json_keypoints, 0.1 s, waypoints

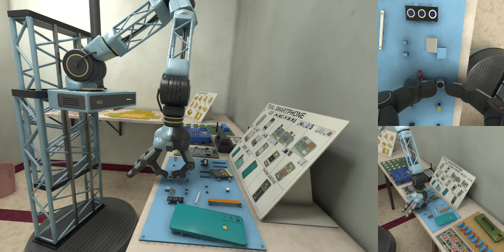R 554 -182 17, -2 -1 -100, -97 -22 2, 12, tips 0 -19 158, 30 123 159, 0 16 160, -30 124 157. Camera 740 -684 314, -25 94 -22, 96 27 6
{"arm": {"points": [556.7, -181.3, 136.6, 569.5, -178.5, 16.3, 538.7, -185.5, 17.0], "thumb": [0.0, -18.5, 158.1], "index": [30.3, 122.9, 158.6], "middle": [0.0, 16.4, 160.4], "ring": [-30.3, 124.2, 157.3]}}

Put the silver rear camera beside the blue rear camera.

{"arm": {"points": [557.0, -181.1, 132.4, 570.0, -178.2, 12.1, 539.1, -185.3, 12.8], "thumb": [0.0, -18.2, 157.9], "index": [30.3, 124.4, 157.2], "middle": [0.0, 16.5, 160.3], "ring": [-30.3, 124.3, 157.2]}}
